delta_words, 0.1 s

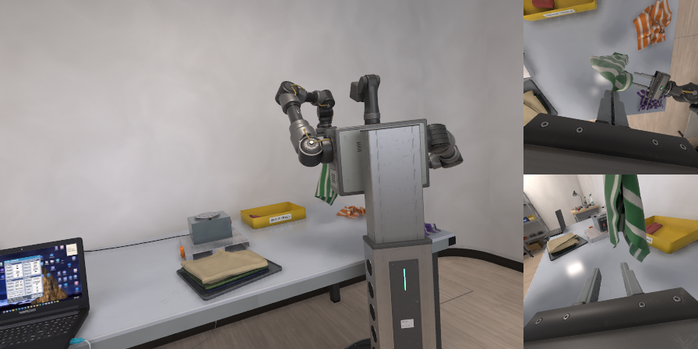R 472 346 1672, -97 26 0, 1 0 100, 36. L 357 99 1695, 0 100 0, 100 0 -1, 2. Base. Camera 545, -1 12 99, 99 11 0

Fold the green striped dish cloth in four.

R left 13 up 4 away 7 ccw 2 open 3 L right 0 tipaway 0 close 2 B500500500
